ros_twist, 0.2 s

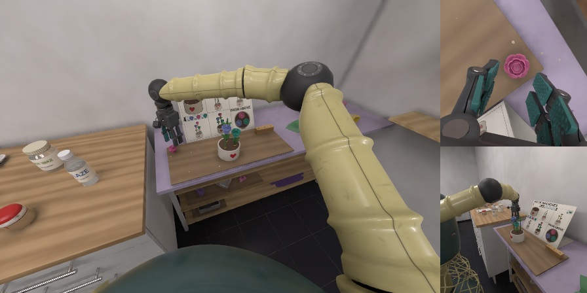R 610 375 80, -2 0 -100, 37 93 -1, 51. Camera 131 21 527, 72 18 -67, 25 -97 0

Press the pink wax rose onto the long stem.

twist: {linear: {x: -0.003, y: 0.003, z: -0.014}, angular: {x: 0.00, y: 0.00, z: 0.00}}
gripper: {position: 0.051}
